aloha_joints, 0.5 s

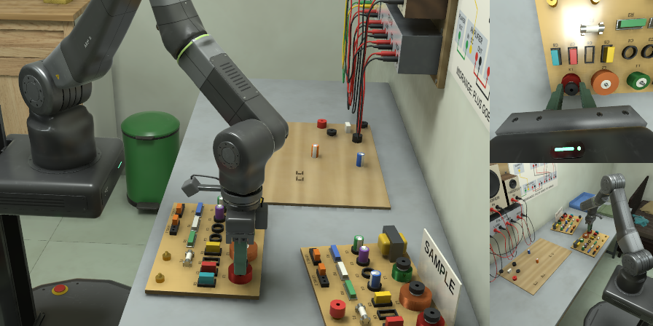R joints 34 53 73 0 54 144, 498 -380 48, 0 0 -100, -3 100 0, 31. Torso joints 405. Base. Camera 565 -1333 735, -6 89 -46, 100 7 1
[0.601, 0.925, 1.272, -0.002, 0.948, 2.514, 0.28, 0.405, 0.000, 0.000, 0.000]

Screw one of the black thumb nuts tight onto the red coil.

[0.602, 0.926, 1.273, 0.003, 0.943, 1.333, 0.28, 0.405, 0.000, 0.000, 0.000]
